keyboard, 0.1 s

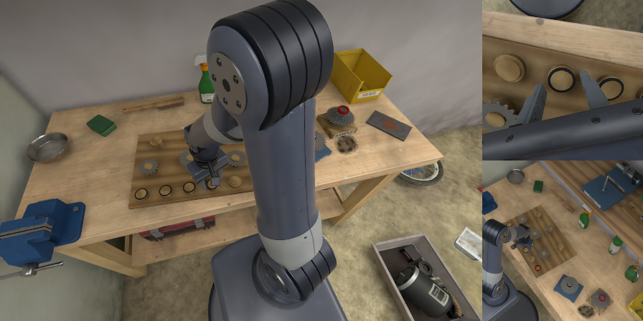R -96 620 352, -1 100 0, -78 0 -62, 51. Camera 668, 0 82 57, 100 0 0

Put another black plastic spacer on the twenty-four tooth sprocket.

> d1 f3
